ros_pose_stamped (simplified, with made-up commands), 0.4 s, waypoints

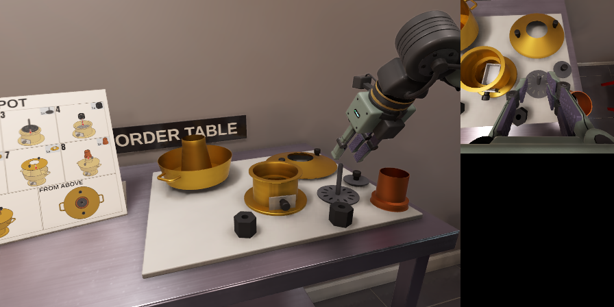R 630 -10 138, 59 -7 -81, -12 -99 0, 36. Camera 208 378 333, 90 -26 -34, -30 -95 -5
pose: {position: {x: 0.6300, y: -0.0097, z: 0.1383}, orientation: {x: 0.948, y: -0.058, z: 0.312, w: 0.020}}
gripper: {position: 0.0357}

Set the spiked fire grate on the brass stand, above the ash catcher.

pose: {position: {x: 0.6310, y: -0.0137, z: 0.1388}, orientation: {x: 0.947, y: -0.059, z: 0.316, w: 0.019}}
